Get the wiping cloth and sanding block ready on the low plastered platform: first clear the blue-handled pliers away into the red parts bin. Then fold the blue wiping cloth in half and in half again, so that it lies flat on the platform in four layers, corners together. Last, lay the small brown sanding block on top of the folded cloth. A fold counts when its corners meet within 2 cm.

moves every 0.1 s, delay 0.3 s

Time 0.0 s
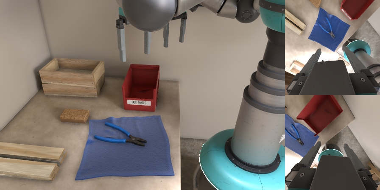C533 R532594485500600501579500561080e593555464 L493579412500600500579500562080e502525345

hold
R500501498500499501500 L499504500500499500500
R500502495501497502500 L497511501500497501500
R500504490502493503500 L494523503501493501500
R499507484502490505500 L491534505502489502500
R499508480503487507500 L489542505502487502500
R500509478503486507500 L487547506502485502500
R500510478503485507500 L486548506503485503500
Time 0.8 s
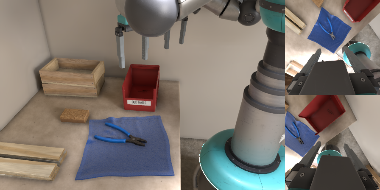C533 R532596481495600503573502569080e596559462 L491588413499600501572500569080e504530346

R499511478503485508491 L487548506503485503500
R499512479503486508500 L487545505502486503500
R499514480503485508484 L487544505502486503500
R500516482503485508500 L490535504502489503500
R500518484503485508486 L494523503501493502500
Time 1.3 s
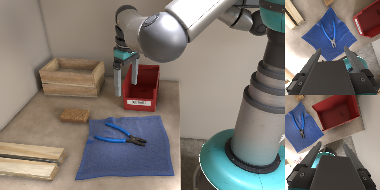C533 R531602468479598505550506586071e607566458 L484615416494600503550500586080e510544351

R500519484503485507500 L496513502501496501500
R499519484503485507486 L498505501
R499519484503486508500
R500520485503486508488
R501519485503486508500
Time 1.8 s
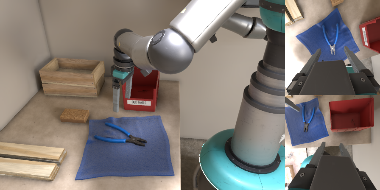C533 R531612459464593503522505597040e619570456 L481627417491599504539500592080e514550355

R500517486503487507495
R500513489503489506500
R500509492502493504500
R500506495500496502500
R500502499
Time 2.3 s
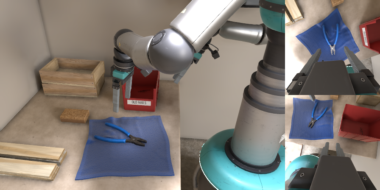C533 R531621451452587498496501600024e628572455 L481626417490599505539500592080e514550355

hold
hold
hold
R500502501 L500502500
R500508500e500507501 L500508500e500508501
R500515500e500516501 L500515500e500516500
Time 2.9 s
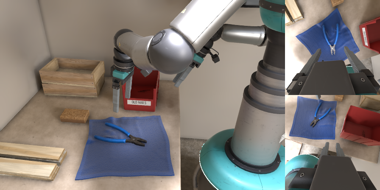C533 R531623450450587496493500600024e629572455 L481626417490599504539500592080e514550355

R500521500e500521500 L500521500e500521501
R500525500e500521499 L500525500e501523502
R500525500e500520499 L500525500e501522502
R500522500e500520500 L500521500e500521501
R500519500e500520500 L500519500e500520500
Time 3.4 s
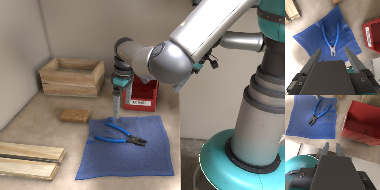C533 R531632450450587496493500600024e628580456 L481636417491599504539500592080e514559355

R500518500e500520500 L501518500e500519500
R500519500e500520500 L500520500e500520500
R500519500e500520500 L500520500e499520501
R500519500e500520500 L500519500e499520500
R500519500e500520500 L500518500e499519500
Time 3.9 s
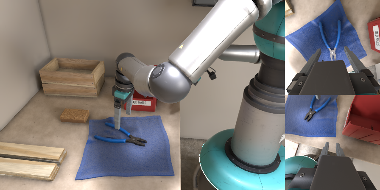C533 R531644450450587496493500600024e628591455 L481647417490599504539500592080e514570355

R500515500e500520501 L500515500e499518499
R500509500e500514501 L500509500e499513499
L500502500
hold
hold
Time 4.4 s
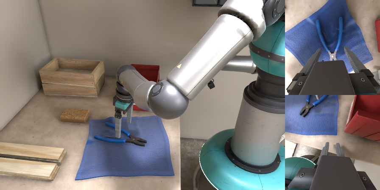C533 R531652450450587496493500600024e629601456 L481656417491599505539500592080e514580355

hold
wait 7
L499501499
L499504499
L499505498499499500500
L499505498
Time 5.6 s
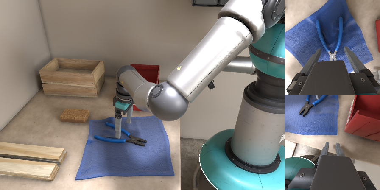C533 R531652450450587496493500600024e628601456 L481656417490599505539500592080e514580355

L499505499
L499506500
L499506500
L500505500
L500505500
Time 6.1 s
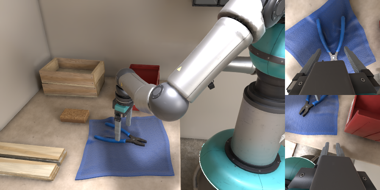C533 R531652450450587496493500600024e628601456 L480659416491599503538500592080e514581355

L500506500
L500506500
L500505500
L500505500
L500506500
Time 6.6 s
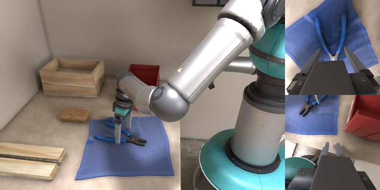C533 R531652450450587496493500600024e628601456 L480662416490599504539500592080e515582356

L500506500
L500506500
L500506500
L500505500
L499505500
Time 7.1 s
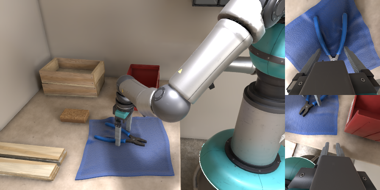C533 R531652450450587496493500600024e628601456 L480665416491599503539500592080e516583357

L499506500
L500499500
hold
hold
hold
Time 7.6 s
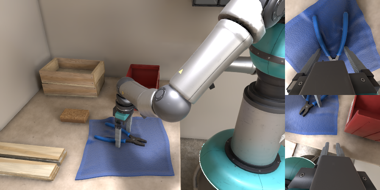C533 R531652450450587496493500600024e628601456 L480666416491599503539501592080e516583358

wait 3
L500499500500500500490
L500499500500500500490
L500500500500500500490
L499500500500500500490
L500500500500500500490
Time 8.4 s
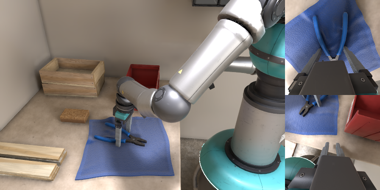C533 R531652450450587496493500600024e628601456 L480666416490599503539500592070e516583358

L500500500500500500490
L500500500500500500490
L500500500500500500490
L500500500500500500490
L500500500500500500490
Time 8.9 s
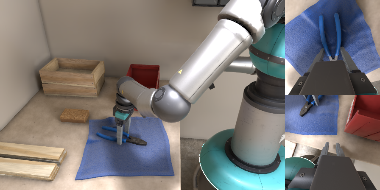C533 R531652450450587496493500600024e628601456 L480666416490599503539501592054e516583358

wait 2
L500496500
L500490501
L501480504501502500500
L502472509501506501500
L504467516501510501500
L505464523502513501500
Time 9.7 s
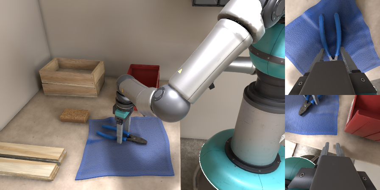C533 R531652450450587496493500600024e628601456 L481660417491599504541500591054e515582357

L507464526503516501500
L507464528503517502500
L508464529503518502500
L507466529503518502500
L507468531503518502500
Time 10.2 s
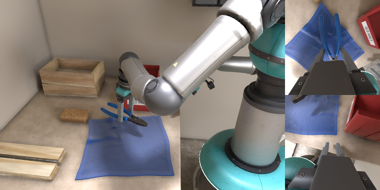C533 R531652450450587496493500600024e628601456 L483643429490599510562498579054e510578359

L508473534503517501500
L509481538503517501500
L510490541503517502500
L511496543503517502500
L511498545504517502500
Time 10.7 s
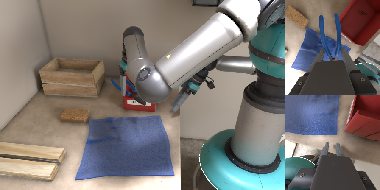C533 R531652450450587496493500600024e628601456 L487627448493598519585496553054e506576371

L511499546504518502500
L511499545503518501500
L510499545503517501500
L510501544504517502500
L509505538504516502500
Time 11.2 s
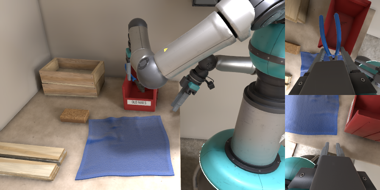C533 R531652450450587496493500600024e628601456 L494627475498597526598497518054e507577391

L507508533503515501500
L504509523502511501500
L502508513502506501500
L500504505502503501500
hold
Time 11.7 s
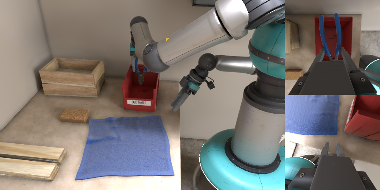C533 R531652450450587496493500600024e628601456 L498630492503595530600499492054e511575408

hold
hold
L500505500
L500511499
L501521499
